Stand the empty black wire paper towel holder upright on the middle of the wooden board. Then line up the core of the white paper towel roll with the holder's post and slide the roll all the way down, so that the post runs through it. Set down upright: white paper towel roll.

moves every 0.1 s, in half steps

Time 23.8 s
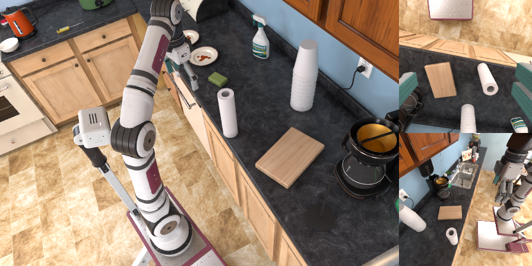C551 R460680446500600500443500582120e430664377

R499498498500500500460
R503500497499500498460
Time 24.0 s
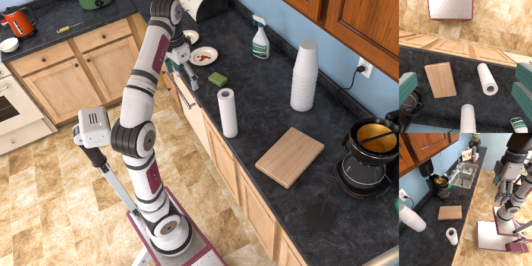C551 R460680446500600499443500582120e430664377

R510504492500502494460
R520512485498504486500
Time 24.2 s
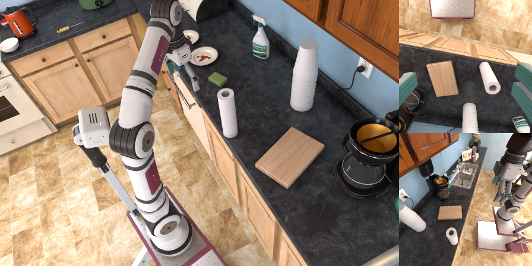C551 R461681445503600499444502583120e429663377

R529518482498504475500
R538526476492502469500
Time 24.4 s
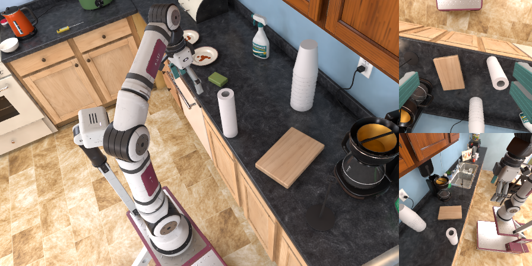C551 R465684443513599497445509583109e426663374

R542530472483500468460
R546530470476496473472
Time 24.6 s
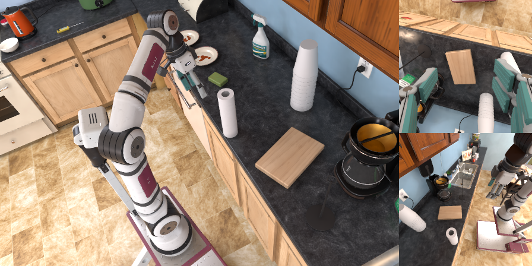C551 R470687440524597490447522582073e423663373

R546530470472494475500
R546532470471494477500
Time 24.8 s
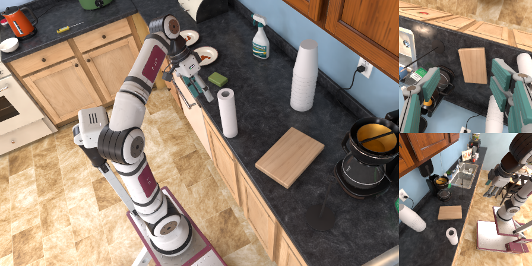C551 R475691437532592480447535577070e423663372

R544532469470492480500
R545530468467490483500
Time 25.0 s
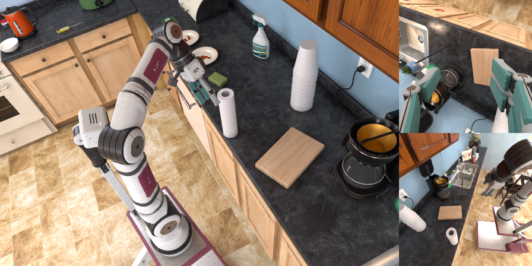C551 R480695434540587471448548571070e423663373

R544530469466490486500
R544532471467490488500
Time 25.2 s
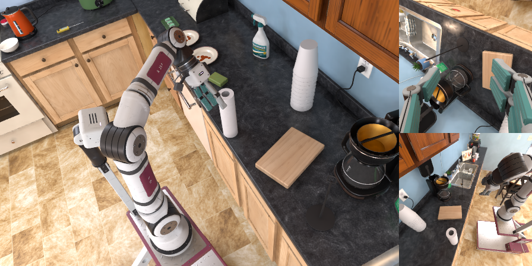C551 R484699430545581461448559562070e424663373

R544532471466488490500
R544530471467488492500
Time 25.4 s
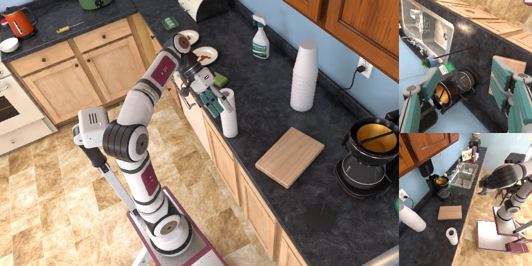C551 R489702428549574454447568551070e425663374

R544530471465488493500
R544532471465486495500
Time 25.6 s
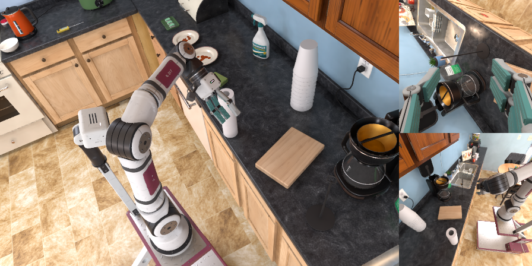C551 R494706424553566446446575539070e427663376

R544532471466486497500
R542530470466488497500
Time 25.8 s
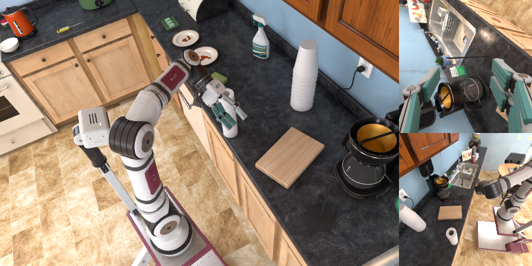C551 R499710421557558441446580526070e429663377

R542530472465488499500
R543530474466486501500
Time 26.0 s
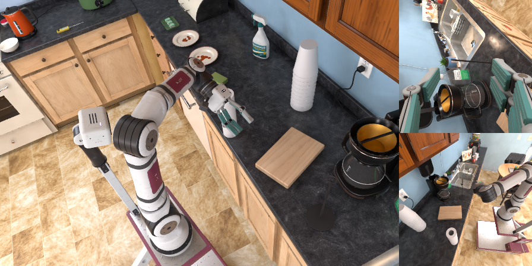C551 R504713418560550437445582513070e431664378

R545532473467486503500
R544532471465486504500
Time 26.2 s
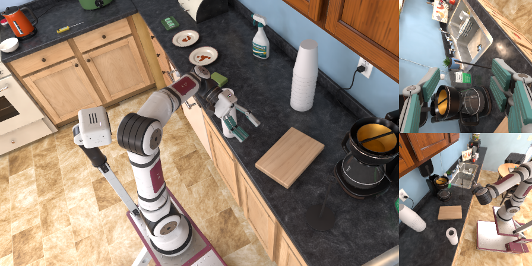C551 R509717415562542434443582499070e434664379

R542532472465486504500
R543532474465486504500
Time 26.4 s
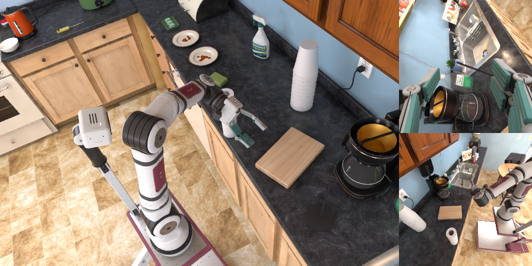C551 R514721412565534432442580485070e437665381

R543532474467486505500
R542532472467486505500
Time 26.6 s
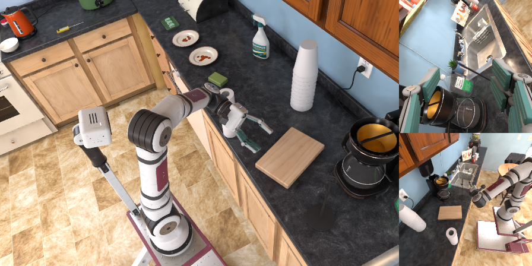C551 R519725410568527432442576472070e440665383

R541532473466484507500
R543532474466484507500
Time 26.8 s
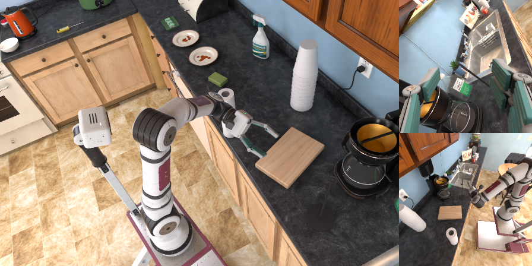C551 R523729407572520433442570459070e443666384

R543532474468486507500
R543532474469486508500
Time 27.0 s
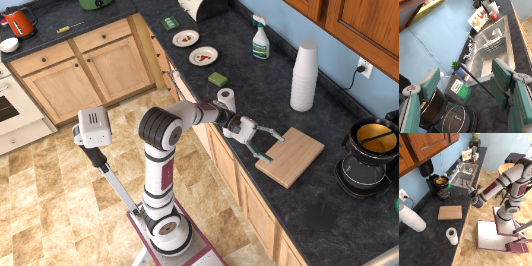C551 R528732404575514435442563447070e447667385

R541534474467484509500
R542534476467484509500
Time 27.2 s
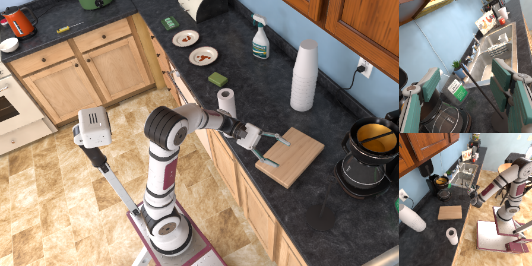C551 R533737401578508438444553436070e451668386

R544534476468484511500
R541534474470484510500
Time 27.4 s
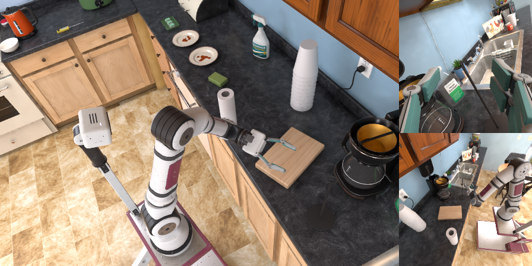C551 R538740399581505442446543428070e455670387

R540534475470482510500e538514497
R540534477470482512500
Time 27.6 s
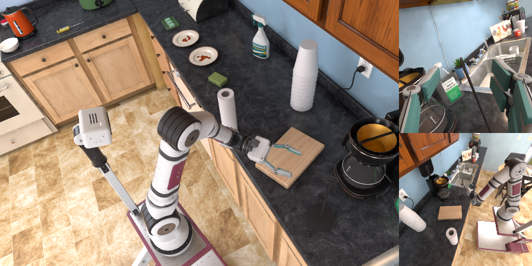C551 R542745396585502447449531420070e459672387

R542536476470482512500
R539534480472482511500
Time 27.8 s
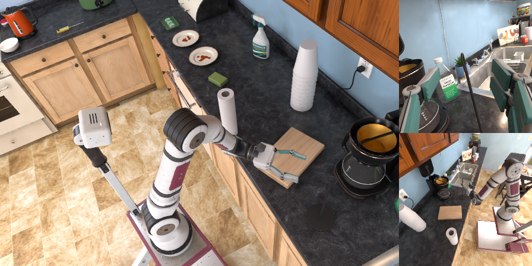C551 R547749393588500453454520414070e463673387

R536534481475484512500
R528526484479486511500
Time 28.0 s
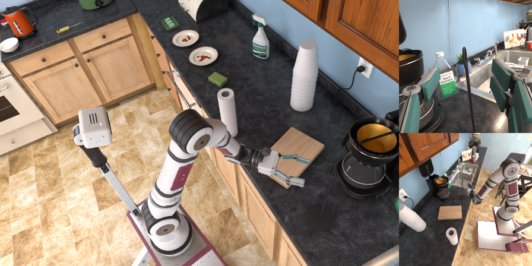C551 R551752392591500458458510410070e466675386

R523522486481488508500
R514516492487492505500
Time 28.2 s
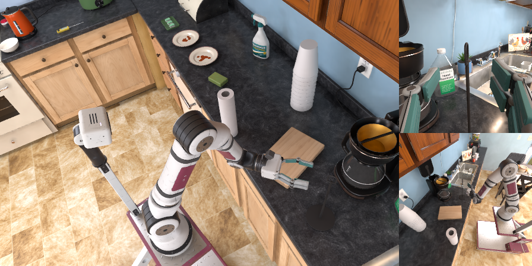C551 R553755391592500462462503408070e469676386

R508510494493496503500
R503502497496498502500
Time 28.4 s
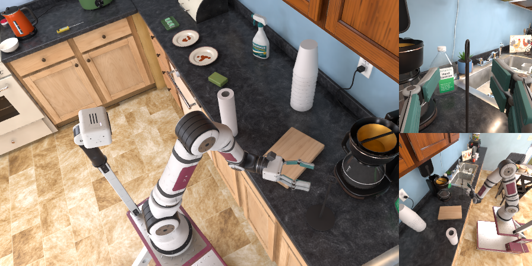C551 R554756390593500463463500407070e470677386

hold
R500498500
